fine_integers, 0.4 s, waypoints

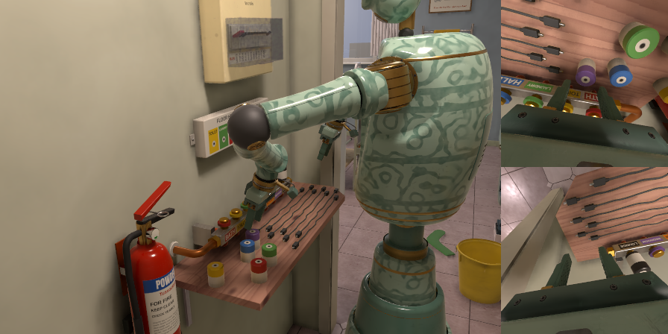R 356 -310 152, 34 0 -94, 1 100 0, 52. L 401 203 87, 31 -1 -95, 1 100 -1, 51. Base. Camera -127 1197 615, 45 -84 -31, -89 -46 -4
35603,-31022,15165,83,27964,1,5163,40134,20313,8674,128,28266,-144,5146,0,0,0

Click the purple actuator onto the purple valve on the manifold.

35607,-31010,15163,87,27964,-2,5163,40664,20439,3494,151,28278,0,5146,0,2,0
